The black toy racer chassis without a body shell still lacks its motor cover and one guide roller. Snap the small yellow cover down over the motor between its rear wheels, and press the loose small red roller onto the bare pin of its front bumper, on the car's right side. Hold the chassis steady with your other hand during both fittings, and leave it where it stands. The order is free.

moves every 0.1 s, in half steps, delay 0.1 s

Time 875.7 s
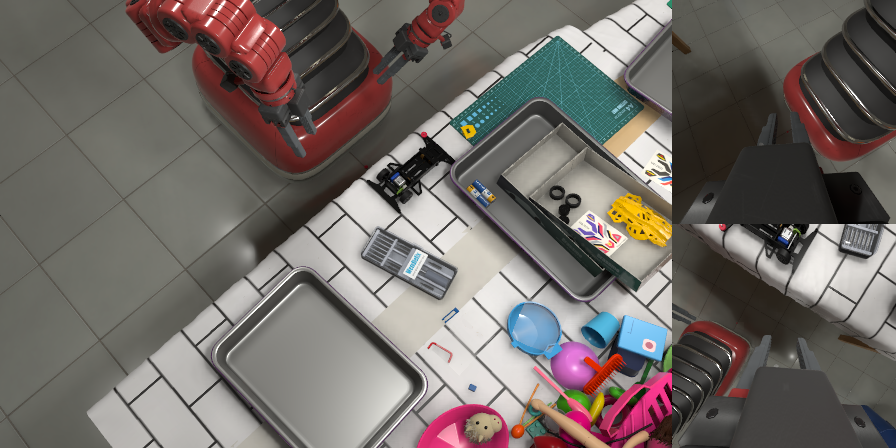C568 R484759395526596490462500407037e429711426 L521844487441579481470500595019e526775530

L478510506498506501500e499508510
L465516511498508501500e499512522
L455522517499512503500e502516531
L447526524500512504500e506516538
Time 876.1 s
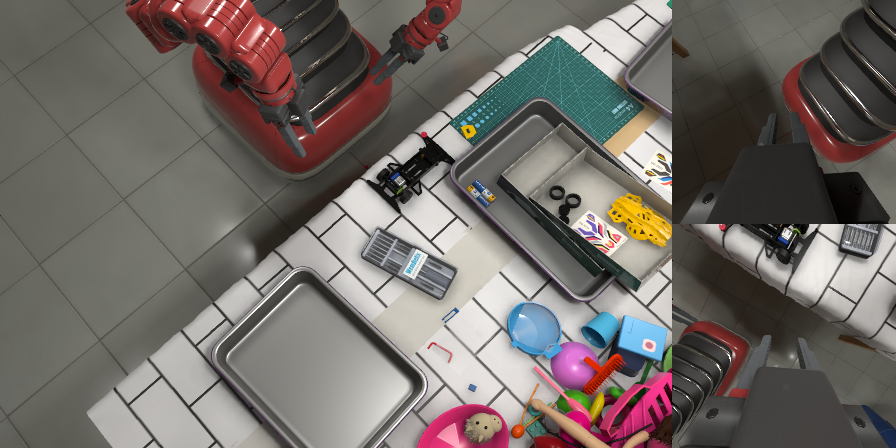C568 R484759395526596490462500408037e429711426 L518846487441578483472500596019e526776531

L448528530500512504500e515516545
L453528534500510504500e524512549
L462524538501508506500e535508549
L477520536e547502544
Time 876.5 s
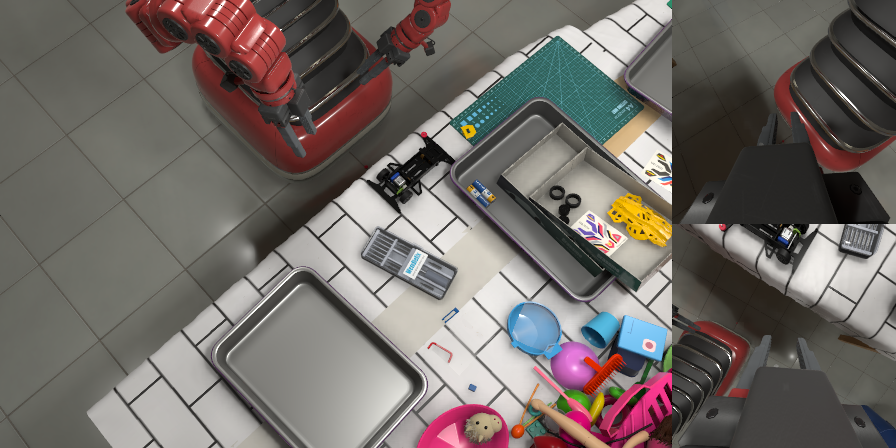C568 R484759395526596490462500407037e429711426 L510851492438577487479499598019e527778538

L493514532504500502500e557494538
L515508517503496501500e565486529
L530500503503494498500e571478514
L544492488501490497500e571472503
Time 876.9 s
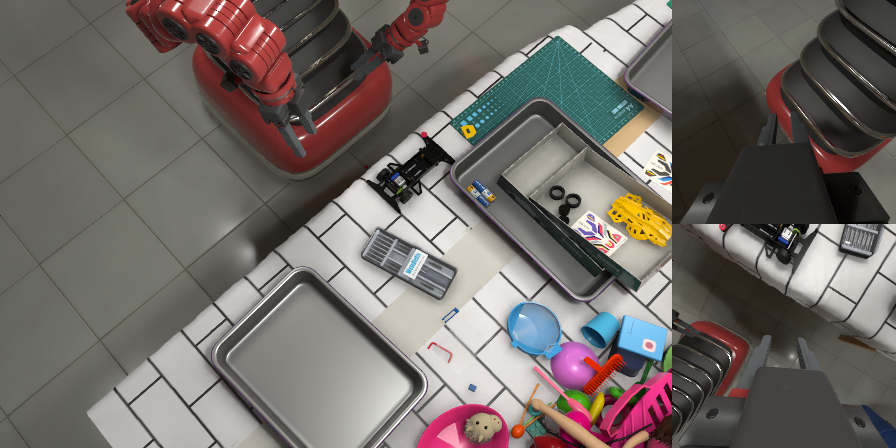C568 R484759395526596490462500407037e429711426 L508854497436576489481497598019e535778544

L549484474500488496500e568468493
L551480461499488494500e559464486
L547478457496488493500e552468481
L540478458496490493500e540472481
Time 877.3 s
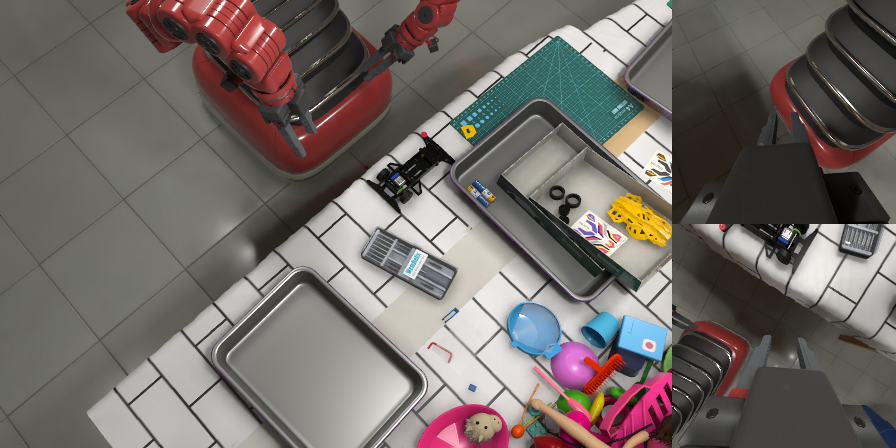C568 R484759395526596490462500407037e429711426 L515852494438577487475497597019e546773544

L531482466495492496500e529478486
L521486476e518486487
hold
L503494494499498498500
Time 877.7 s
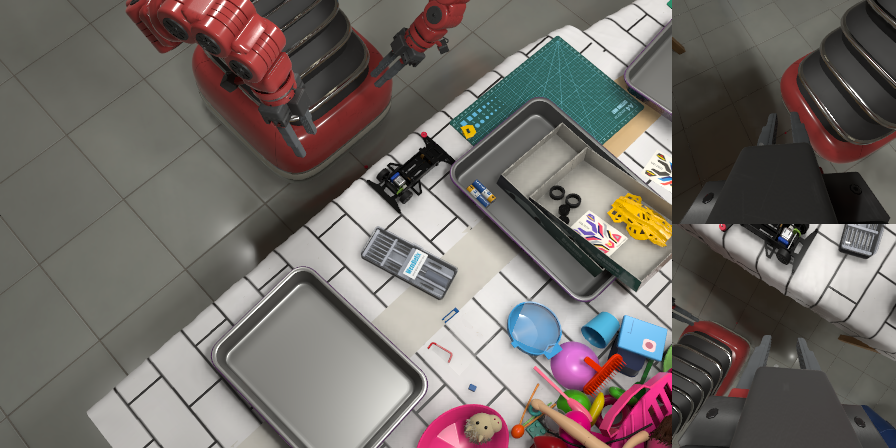C568 R484759395526596490462500407037e429711426 L521850488441579482471499596019e551770541

hold
L500498500
hold
hold
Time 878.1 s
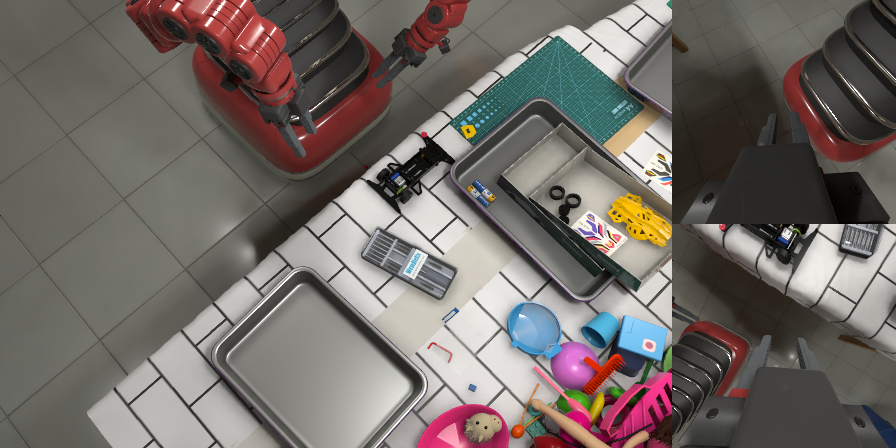C568 R484759395526596489462500407037e429711426 L521849487441579482470500595019e552769541

hold
R499502503 L498502501
R499508503e503514498 L498510501e499512498
R499518503e503524498 L498518501e500522500
R500528500e503534498 L500528500e502532499
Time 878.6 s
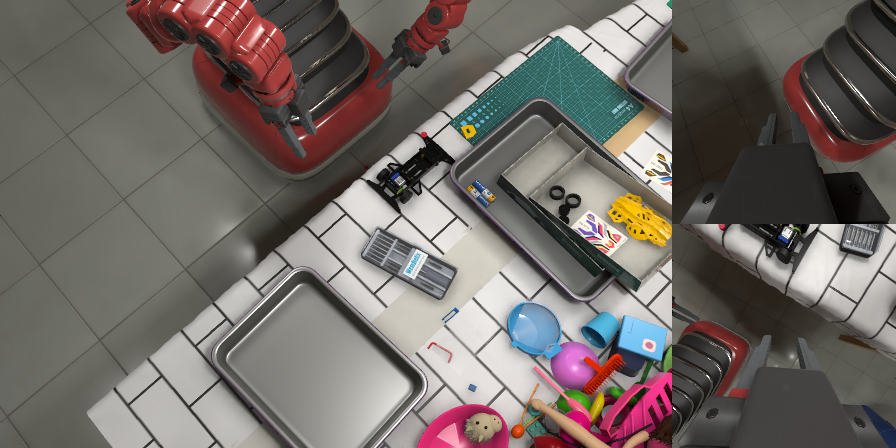C568 R484759396525596490462500407037e429712426 L521850487441579482470500595019e552769541

R500536500e503540498 L501536502e502538499
R501544502e502548499 L500544500e501546497
R499552503e503554501 L498552501e499554498
R499560503e501562502 L498562501e498560497
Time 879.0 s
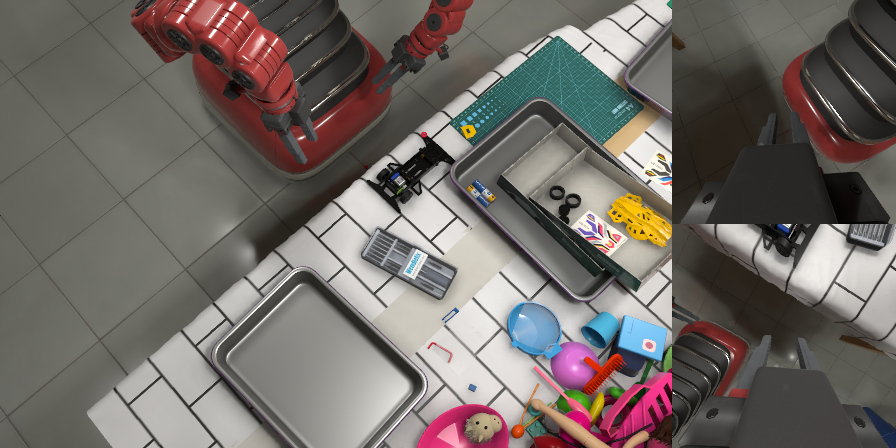C568 R484766395525596490462500407037e429718426 L521856487441579482470500595019e552775541

R499566503e501564502 L499566503e497564495
R499564503e501564502 L501564502e497562495
R498558501e501560502 L501560502e498560497
R498554501e502558499 L501556502e499558498
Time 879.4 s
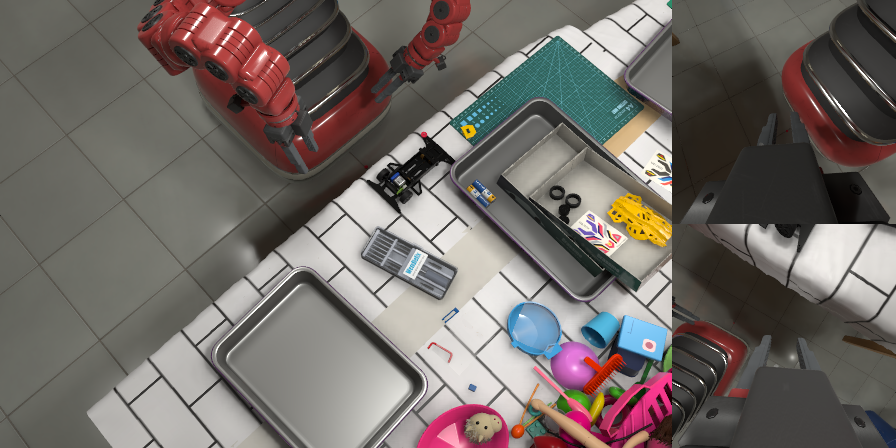C568 R484776396525596490462500407037e429727427 L521867487441579482470500595019e551785540

R498554501e502556499 L501556502e500558500
R501554502e502558499 L501556502e500558500
R501556502e502558499 L501556502e500558500
R501554502e502558499 L501554502e500556500
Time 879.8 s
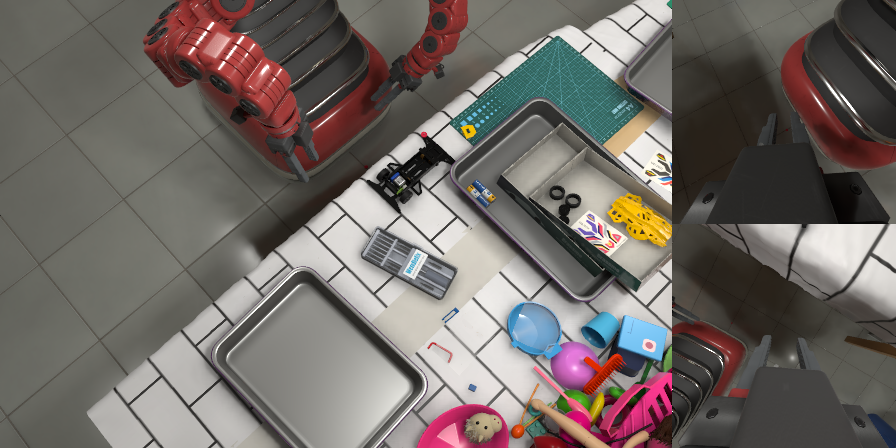C568 R484785395526596490462500407037e429736427 L521876487441579482470500595019e551794540

R498552501e502556499 L500552500e502556499
R498554501e502556499 L500554500e502558499
R498556501e502560499 L498558501e502560499
R499560503e502562499 L498562501e499562498
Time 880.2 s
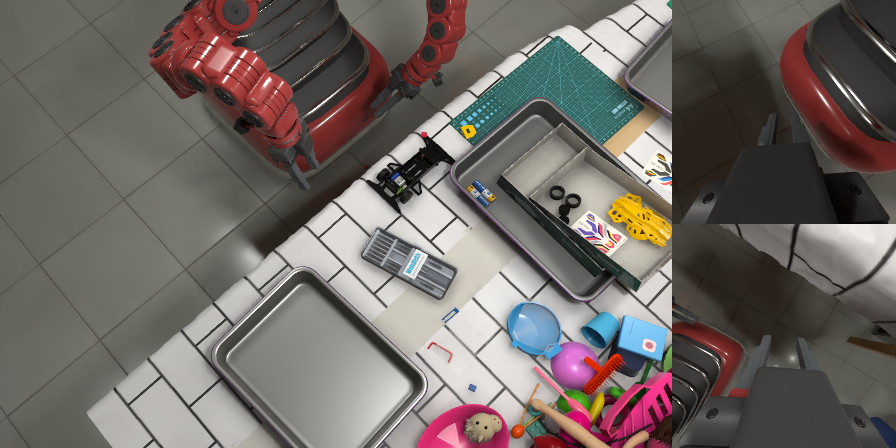C568 R484794395525596489462500408037e429745427 L521885487441579482470500595019e551803540

R501558502e502562499 L498560501e499560498
R499556503e502558499 L500556500e499558498
R501552502e502556499 L501554502e500556500
R498552501e502556499 L501552502e500556500
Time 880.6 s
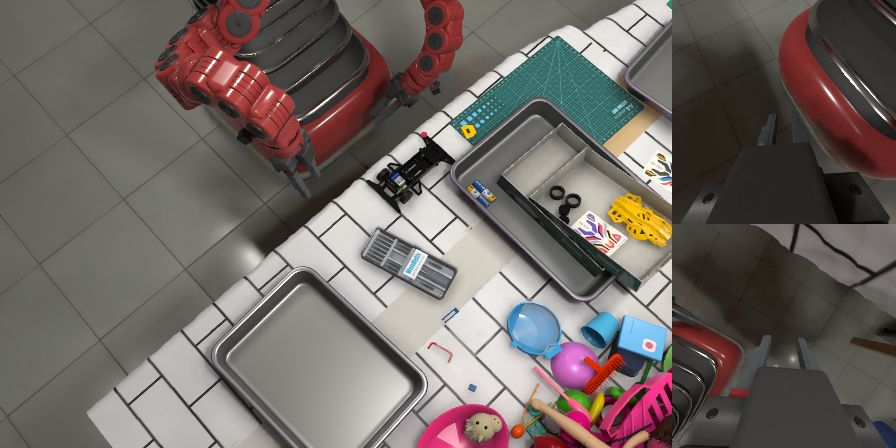C568 R484804395525596490462500407037e429755427 L521894487441579482470500595019e551812540

R498552501e502556499 L501552502e500556500
R498552501e502556499 L500552500e500556500
R501554502e502558499 L500556500e499558498
R501554502e502556499 L500556500e501558497
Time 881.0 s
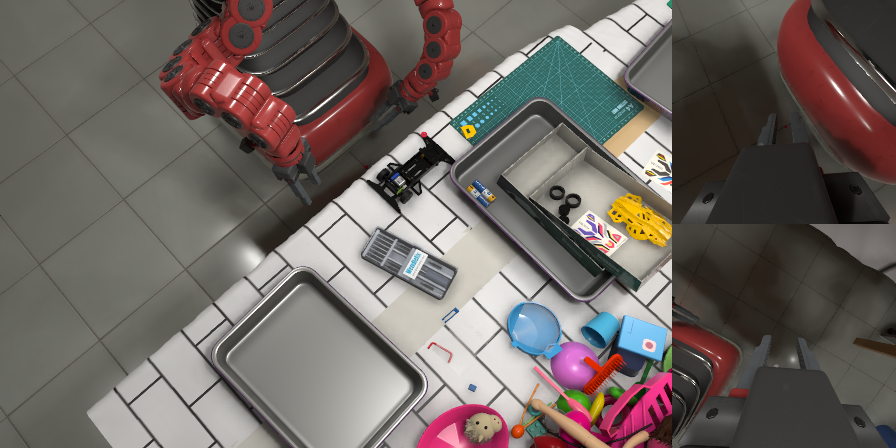C568 R484812395525596490462500407037e429764427 L521903487441579482470500595019e551821540

R501556502e503558501 L500558500e501558497
R499554503e502558499 L500554500e500558500
R498556501e502558499 L500556500e500558500
R498556501e500560500 L501556502e500558500
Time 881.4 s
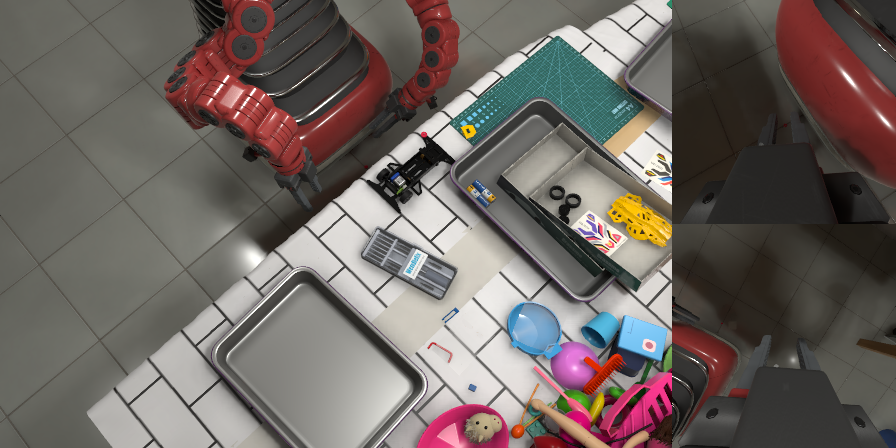C568 R484821396525596490462500407037e429773427 L521912487441579482470500595019e551830540

R500556500e502558499 L499556503e500558500
R501554502e502558499 L498556501e500558500
R501556502e502558499 L500558500e499560498
R499554503e502558499 L500556500e500558500
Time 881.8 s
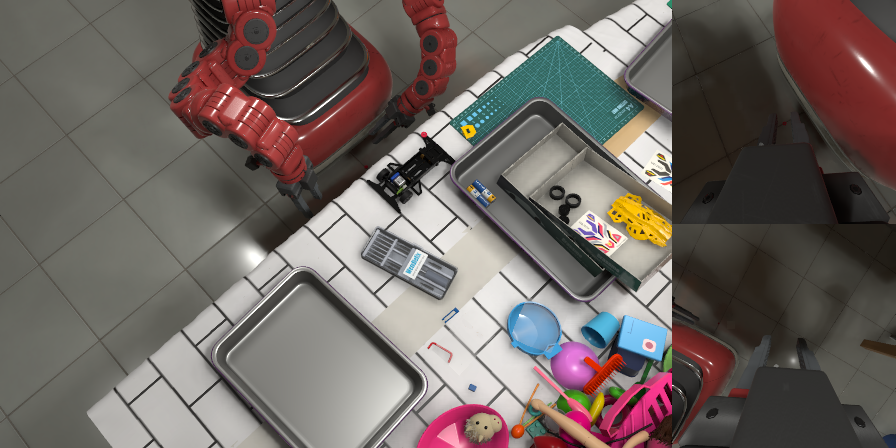C568 R484830395526596490462500407037e429782427 L521921487441579482470500595019e551839540

R498554501e500558500 L500554500e500558500
R498556501e500558500 L500556500e500558500
R500556500e502558499 L500556500e502558499
R501558502e502560499 L500558500e501560497
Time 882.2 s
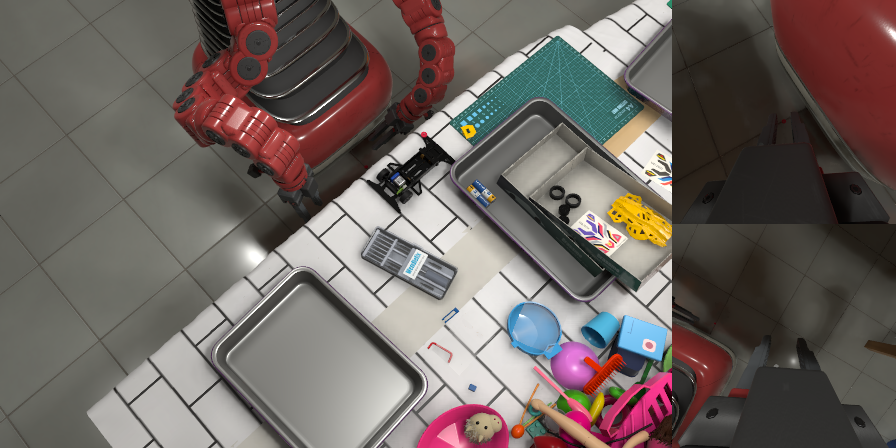C568 R484839395525596489462500408037e429791427 L521930487441579482470500595019e551848540

R501556502e502560499 L500556500e500558500
R499552503e502558499 L500554500e501558502
R498546501e501554497 L500546500e503554505
R498538501e502544496 L501538502e505546504
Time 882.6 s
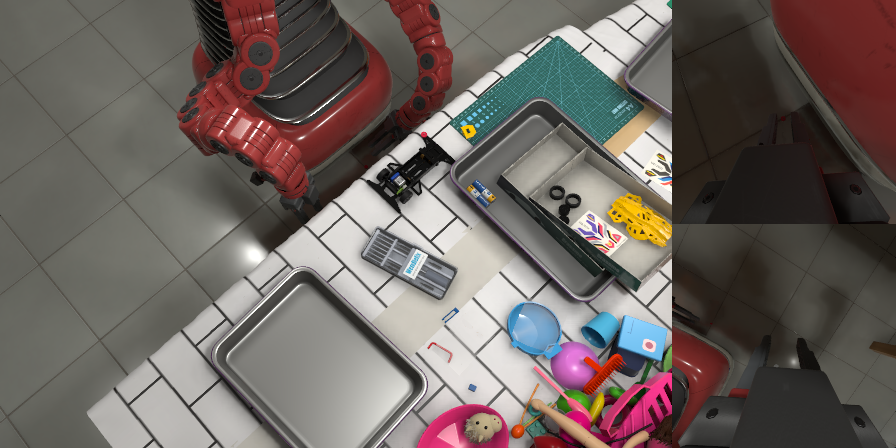C568 R484848396525596490462500408037e429800427 L521939487441579482470500595019e551857540

R500528500e501534497 L500528500e504534502
R501518502e502522499 L500518500e500524500
L499510498e499514498
hold
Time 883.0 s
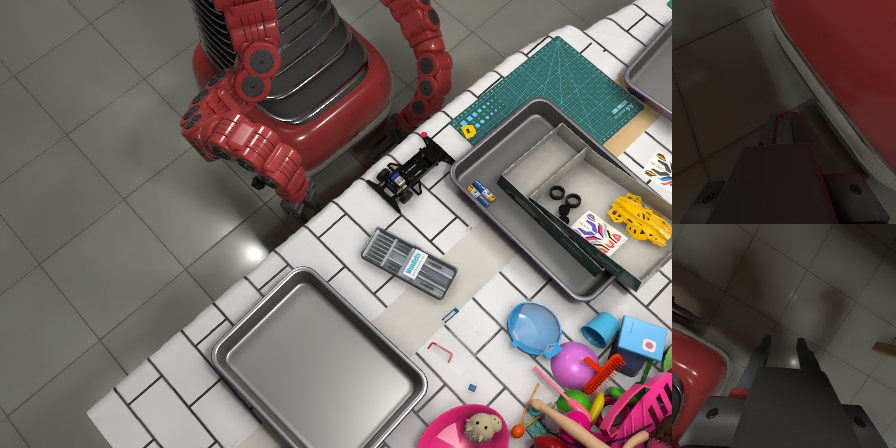C568 R484853396525596490462500407037e429806426 L521944487441579482470500595019e552863541

hold
hold
L497502499
L489518493
L479538487
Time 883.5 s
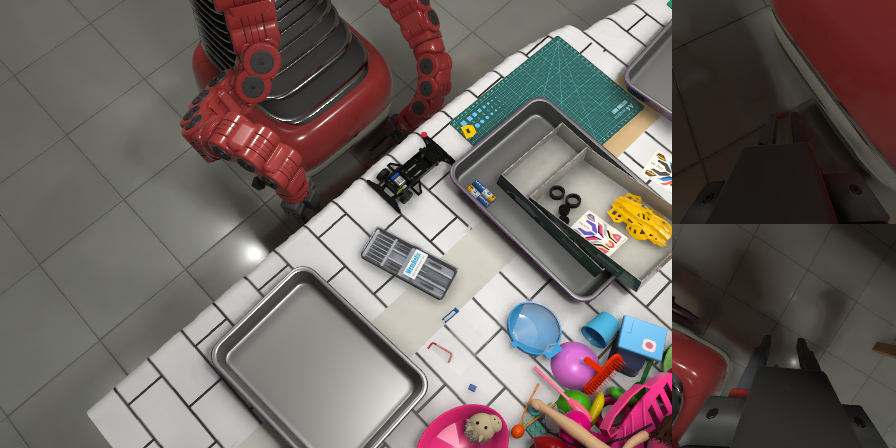C568 R484853396525596490462500407037e429806426 L521944487441579482470500595019e552864541

L474552483
L475558485
L480550489
L486538492
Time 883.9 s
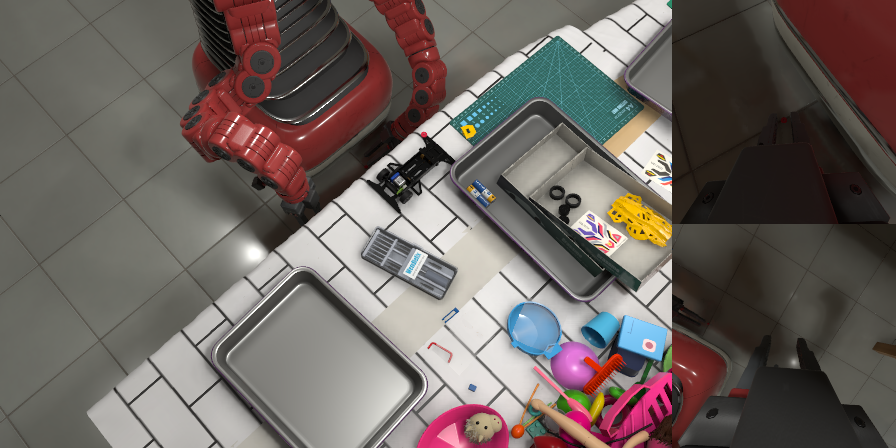C568 R484853396525596489462500407037e429806426 L518951485441579482470500595019e548868536

L492524498
hold
hold
hold
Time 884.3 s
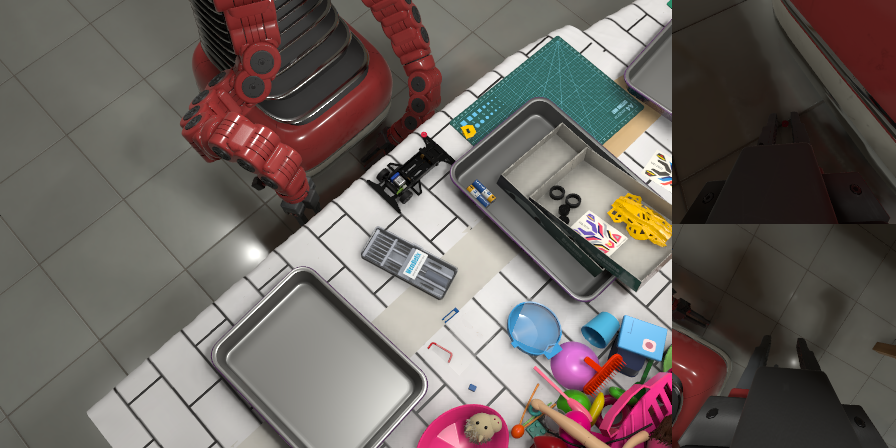C568 R484853396525596490462500407037e429806426 L516956484441579482470500595019e546870533

hold
L501504502
L502510503
L501512502
L501512502
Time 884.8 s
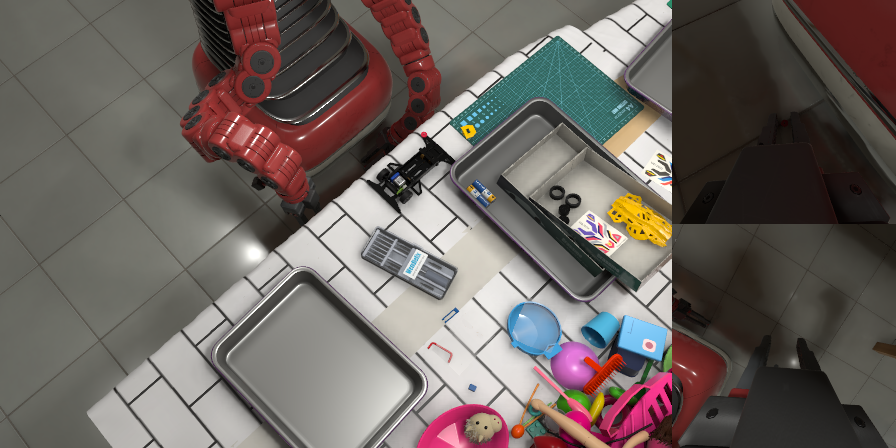C568 R484853396525596490462500407037e429806426 L516957484441579482470500595019e545870533

L499508498
L499506498
hold
hold
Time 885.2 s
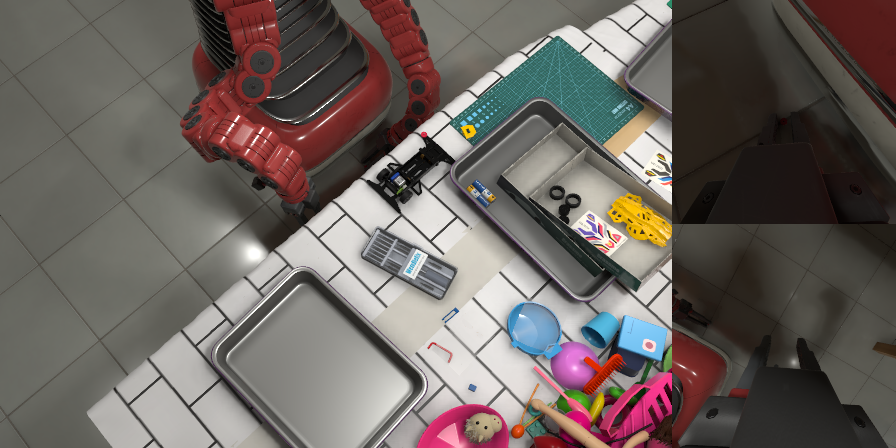C568 R484853396526596490462500407037e429806426 L516959484441579482470500595019e545871531

hold
L500500500500500500494
hold
hold
L500500500500500500496
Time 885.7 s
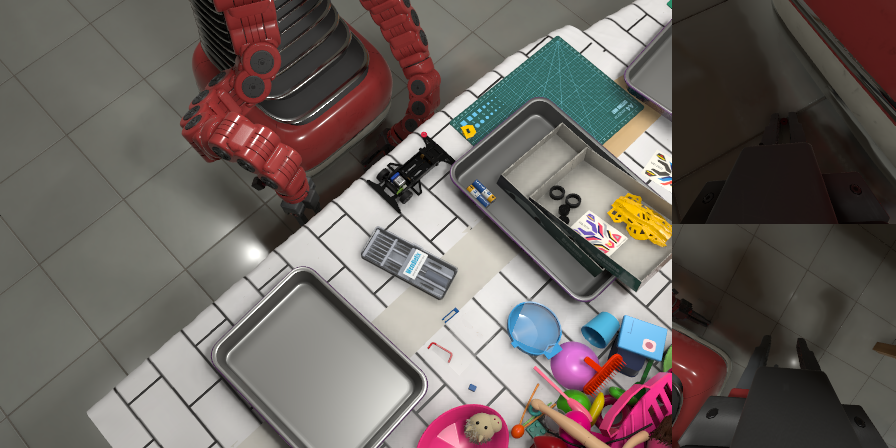C568 R484853396526596490462500407037e429807426 L516959484441579482470500595013e545871531

hold
L500500500500500500497
hold
L500500500500500500497
hold
hold
L500500500500500500506
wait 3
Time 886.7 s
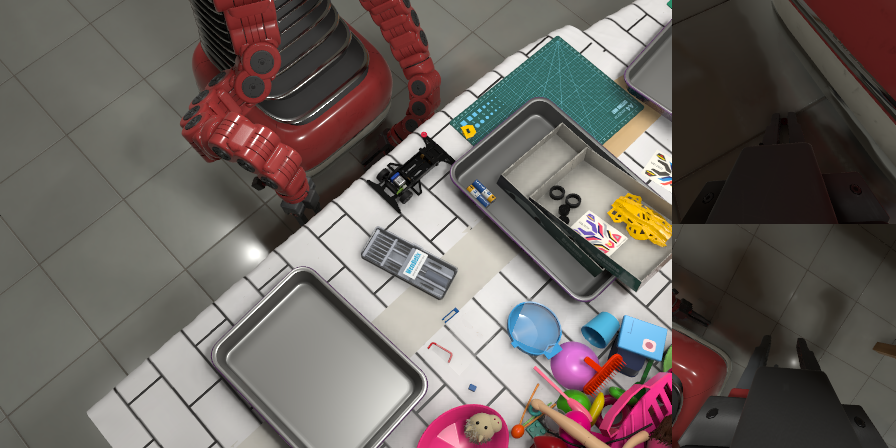C568 R484853396526596490462500407037e429807426 L516959484441579482470500595010e545871531

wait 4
L497498499
hold
L497500499
hold
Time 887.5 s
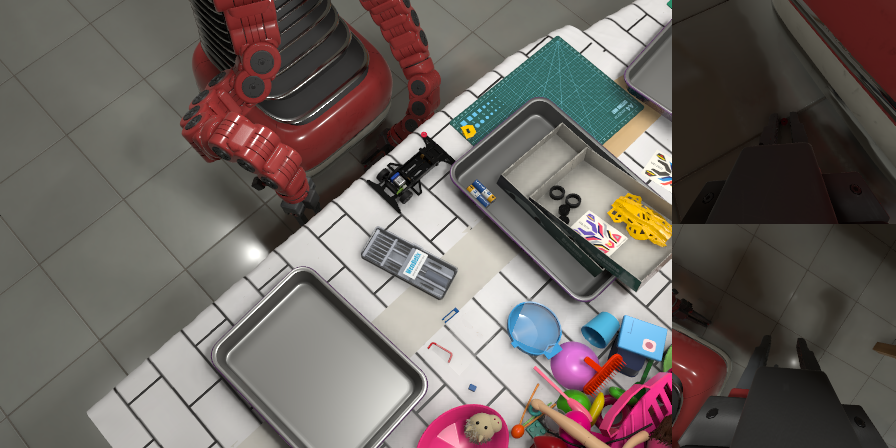C568 R484853396526596490462500407037e429807426 L516959484441579482470500595016e545871531

L497500499500500500494
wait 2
L498500501500500500497
hold
L500500500500500500497
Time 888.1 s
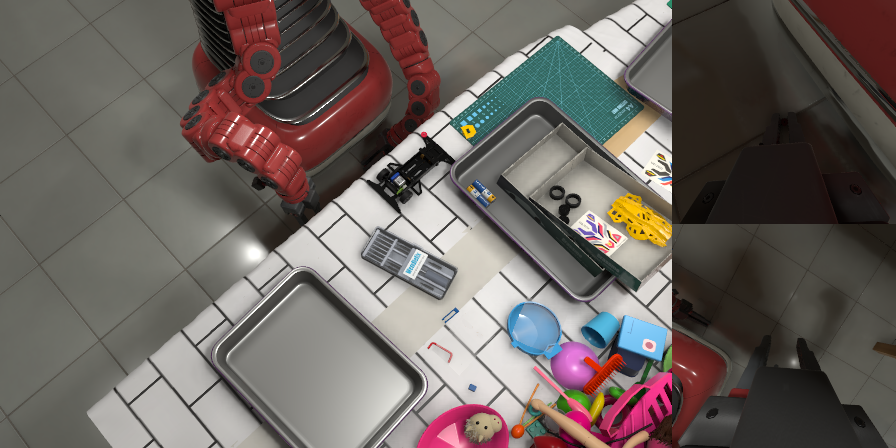C568 R484853396526596490462500407037e429807426 L516959484441579482470500595011e545871531

L500500500500500500497
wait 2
L500498500
R498492501e500494500 L500494500e499492498
R498484501e500488500 L500486500e501484497
R500474500e500478500 L500476500e501476497
R500466500e502468499 L500466500e500466500
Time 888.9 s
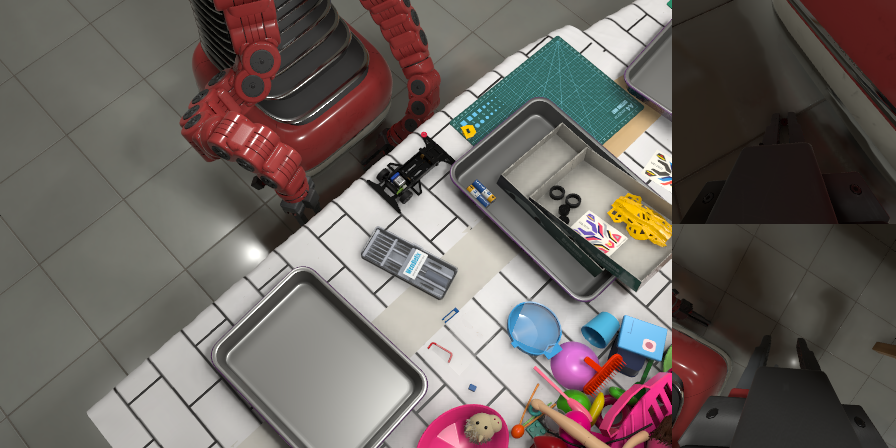C568 R484852396526596490462500407037e429806426 L516958484441579482470500595010e545870531

R500458500e502460499 L498458501e500458500
R501448502e502452499 L500450500e500450500
R499440503e502446499 L500442500e502446503
R499434503e501442497 L500434500e504444507
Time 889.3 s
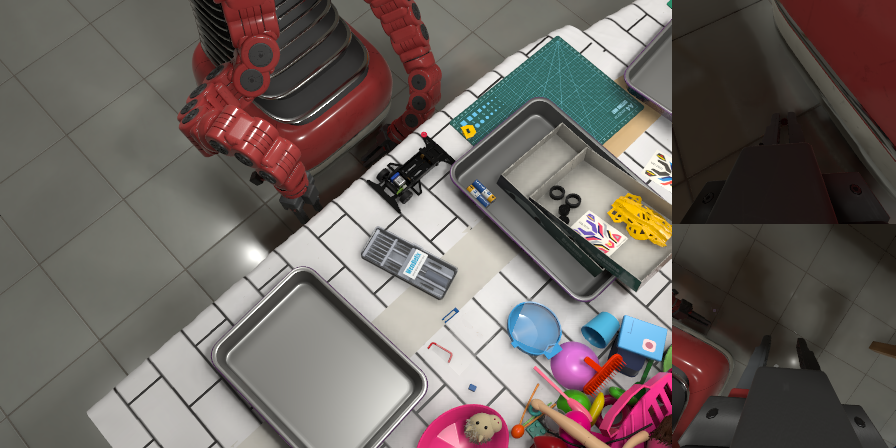C568 R484846395525596490462500407037e429800426 L516951484441579482470500595010e545864531

R498436501e501442497 L500436500e504444507
R500440500e503444498 L499440498e502444503
R500442500e502446499 L500444500e500446500
R500442500e502448499 L500444500e500446500
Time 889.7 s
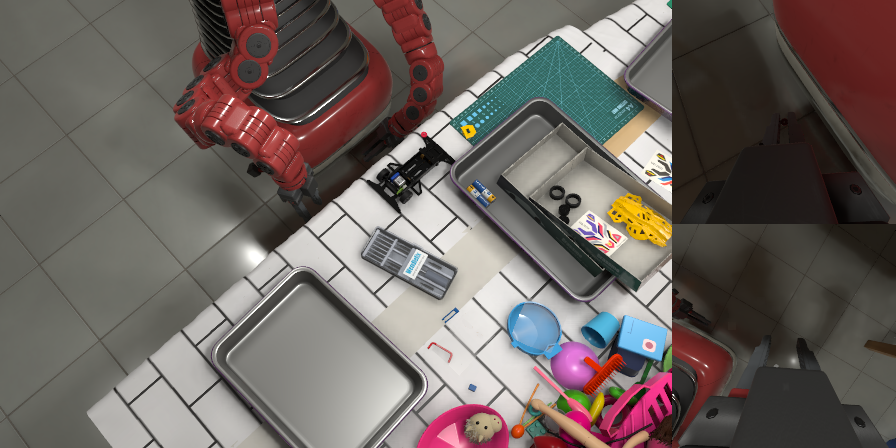C568 R484836396525596490462500407037e429791426 L516942484441579482470500595010e545856532

R500444500e502448499 L500446500e499446498
R500444500e502448499 L500446500e499446498
R501442502e502446499 L500444500e500444500
R501444502e502446499 L500444500e500444500
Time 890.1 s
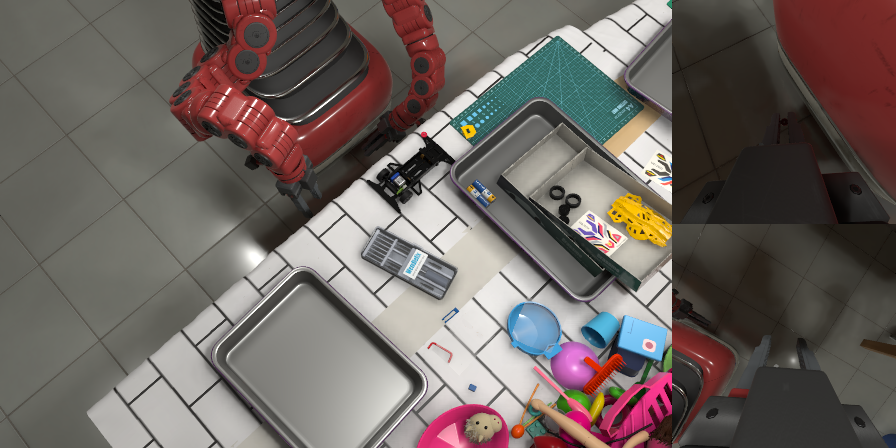C568 R484828395525596490462500407037e429782426 L516933484441579482470500595010e545847532

R501444502e502446499 L500444500e500444500
R501446502e501448502 L498446501e499446498
R498444501e500448500 L500446500e499446498
R498444501e500448500 L500446500e499446498
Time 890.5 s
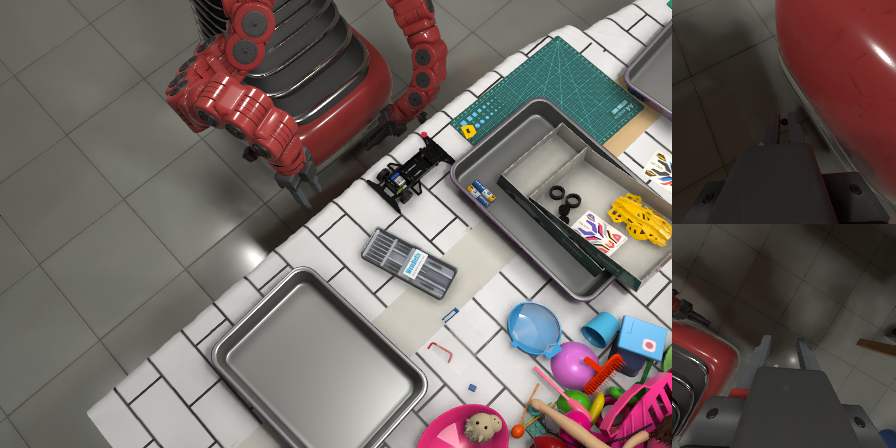C568 R484819395525596490462500407037e429774426 L516925484441579482470500595010e545839532

R498444501e502448499 L500444500e502444499
R501444502e502446499 L500444500e502444499
R501444502e502446499 L500444500e500444500
R501444502e502446499 L500444500e500444500
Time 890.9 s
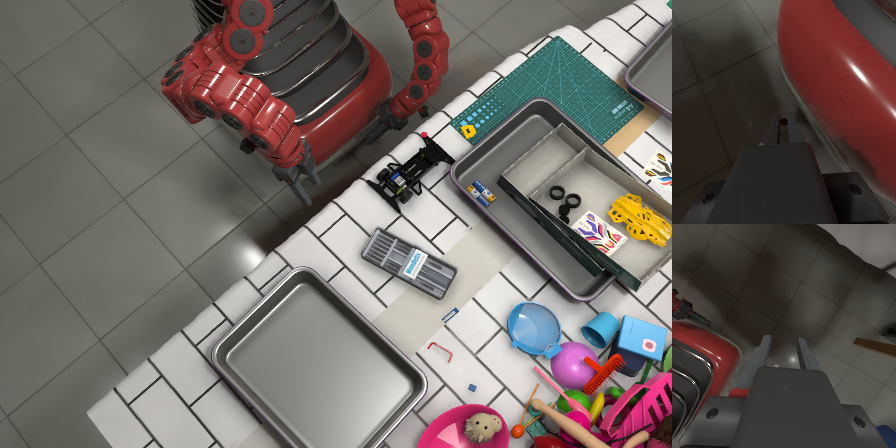C568 R484811395525596490462500407037e429766426 L516916484441579482470500595010e545830532

R499444503e502446499 L500444500e500444500
R498444501e502446499 L498444501e500444500
R498442501e502446499 L498444501e500444500
R498442501e502446499 L500444500e500444500
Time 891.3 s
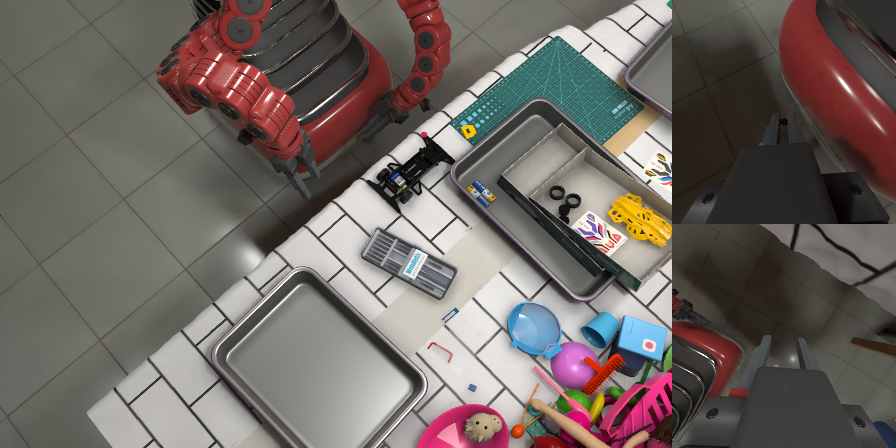C568 R484802395525596490462500407037e429757426 L516908484441579482470500595010e545822532

R501444502e502448499 L501444502e500446500
R501444502e502448499 L501446502e499446498
R501442502e502446499 L500442500e500444500
R499442503e502446499 L500444500e501444497
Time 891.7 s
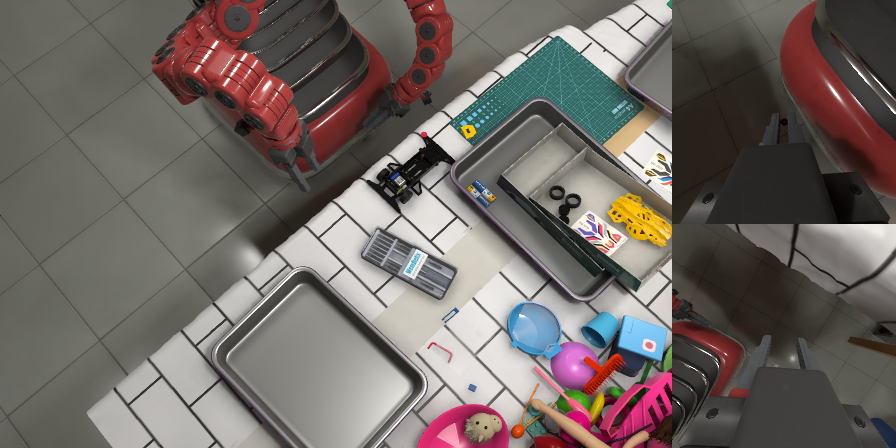C568 R484794395525596490462500407037e429749426 L516899484441579482470500595010e545813532

R499440503e502444499 L500442500e502444499
R499444503e502446499 L500444500e500444500
R500442500e502446499 L500444500e500444500
R500444500e502446499 L500444500e500444500
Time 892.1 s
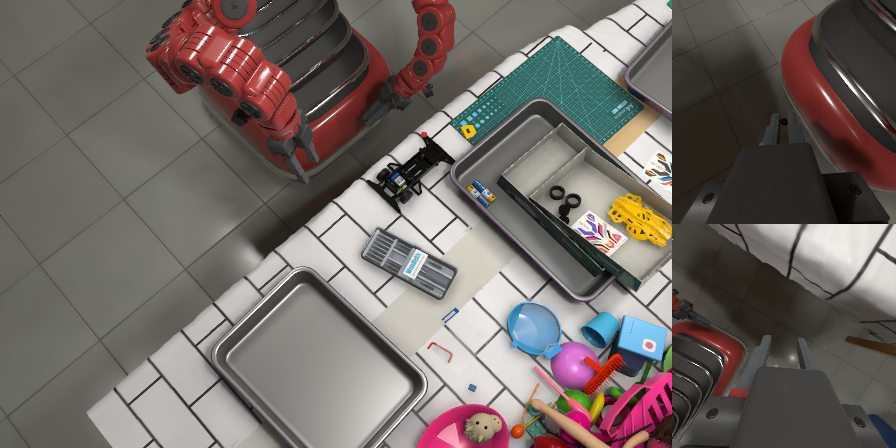C568 R484785396525596490462500408037e429740426 L516891484441579482470500595010e545805532

R500444500e502446499 L499444503e500444500
R499442503e502446499 L498442501e500444500
R499444503e502446499 L498444501e499444498
R499442503e502446499 L500444500e501444497
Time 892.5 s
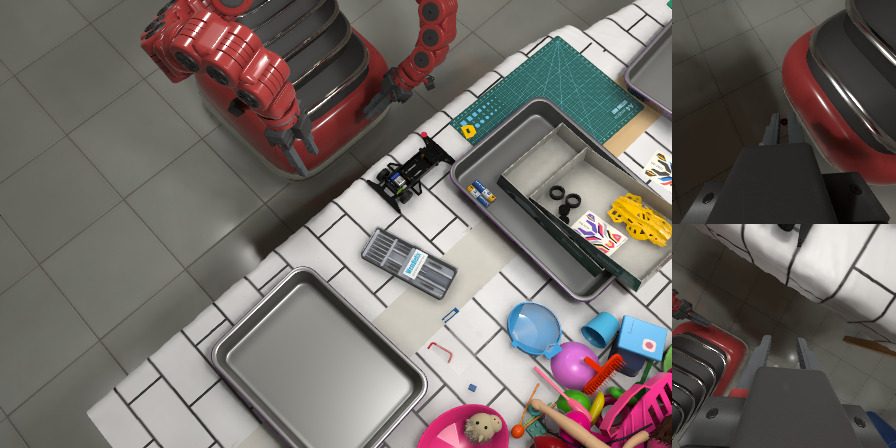C568 R484776395525596490462500407037e429731426 L516882484441579482470500595010e545796532

R499444503e502446499 L501446502e501444497
R499442503e502446499 L500444500e501444497
R499442503e502446499 L500442500e500444500
R501444502e502448499 L500444500e499446498
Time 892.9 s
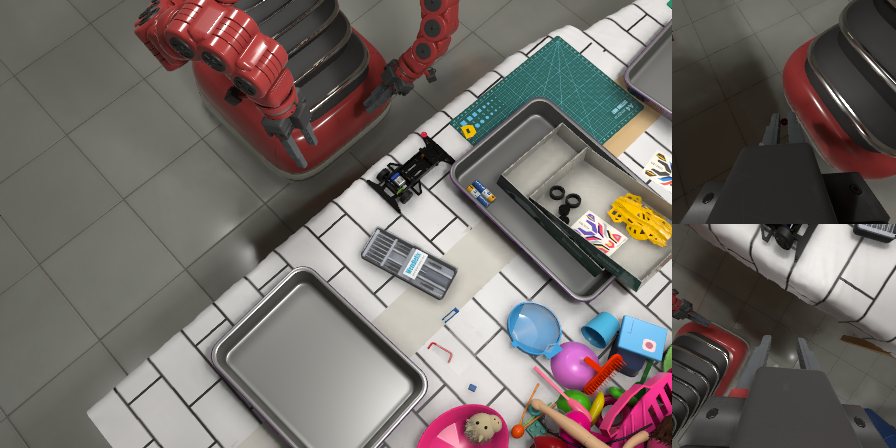C568 R484768395525596490462500407037e429723426 L516873484441579482470500595010e545787532

R501450502e501450502 L501450502e497448495
R501458502e502456503 L500460500e496450489
R498468501e502466503 L500468500e497462490
R499478503 L498478501e499474494
